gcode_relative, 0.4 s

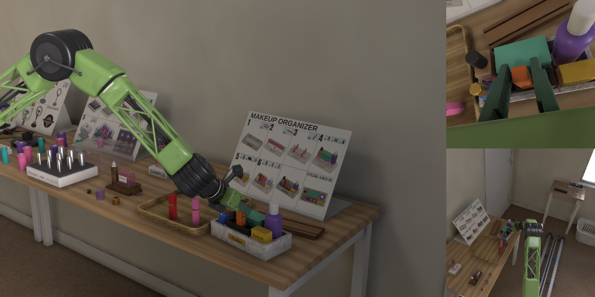R 1089 -56 100, 50 58 -64, 75 -66 0, 28. Base. Camera 1181 -1486 745, -10 95 -31, 99 11 0

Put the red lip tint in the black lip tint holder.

G91 G1 X-3.7 Y2.3 Z38.2 A-0.6 B0.7 C-1.0 S28.0
